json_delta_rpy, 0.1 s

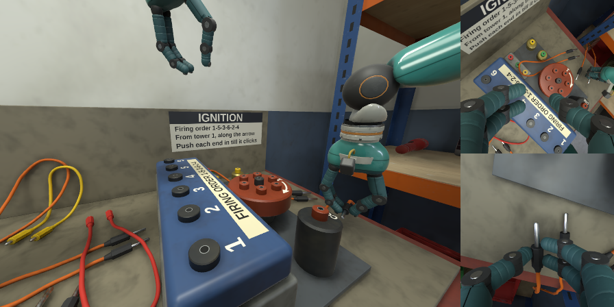R 475 -277 886, 7 -7 -100, 74 67 0, 9, tips 0 -14 145, 12 12 146, -12 13 146. L 542 38 1179, 26 -31 -91, -42 -89 18, 27, tips 0 23 146, 12 -22 147, -12 -22 147. Base. Head -4 13. Camera 201 -7 1072, 97 -7 -23, -7 -100 0

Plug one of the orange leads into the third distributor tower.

{"right": {"position": {"x": 2.1, "y": 5.0, "z": 23.5}, "rotation": {"roll": 0.0, "pitch": 0.0, "yaw": 0.2}, "grip": 0.00}, "left": {"position": {"x": 10.7, "y": -17.1, "z": -0.4}, "rotation": {"roll": 0.5, "pitch": -0.2, "yaw": -2.4}}}
